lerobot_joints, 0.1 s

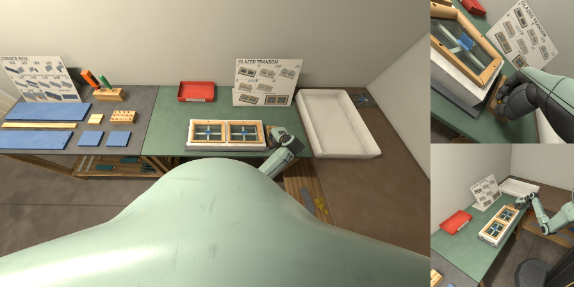R joints 48 11 101 24 -77 -50, 516 -354 47, 7 -18 -98, 100 0 7, 10, tips 20 42 149, 31 70 150, 8 71 150, -13 49 80. Torso joints 693. Base. Head 0 62. Camera 95 0 814, 47 0 -88, 0 -100 0
{"j1.pos": 48.3, "j2.pos": 11.1, "j3.pos": 100.7, "j4.pos": 24.2, "j5.pos": -76.9, "j6.pos": -49.7, "grip.pos": 8, "thumb_x.pos": 19.5, "thumb_y.pos": 42.0, "thumb_z.pos": 148.9, "index_x.pos": 31.0, "index_y.pos": 70.5, "index_z.pos": 150.1, "middle_x.pos": 7.8, "middle_y.pos": 70.9, "middle_z.pos": 149.7, "ring_x.pos": -13.4, "ring_y.pos": 48.6, "ring_z.pos": 80.1, "t1.pos": 692.5, "forward.pos": 0.0, "left.pos": 0.0, "turn_left.pos": 0.0, "pan.pos": 0.0, "tilt.pos": 61.9}

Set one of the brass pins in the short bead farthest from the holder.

{"j1.pos": 48.3, "j2.pos": 11.0, "j3.pos": 100.6, "j4.pos": 24.2, "j5.pos": -76.8, "j6.pos": -49.7, "grip.pos": 0, "thumb_x.pos": 19.5, "thumb_y.pos": 47.0, "thumb_z.pos": 148.9, "index_x.pos": 31.1, "index_y.pos": 64.5, "index_z.pos": 150.2, "middle_x.pos": 7.8, "middle_y.pos": 66.0, "middle_z.pos": 149.8, "ring_x.pos": -13.6, "ring_y.pos": 48.6, "ring_z.pos": 79.3, "t1.pos": 692.5, "forward.pos": 0.0, "left.pos": 0.0, "turn_left.pos": 0.0, "pan.pos": 0.0, "tilt.pos": 61.9}
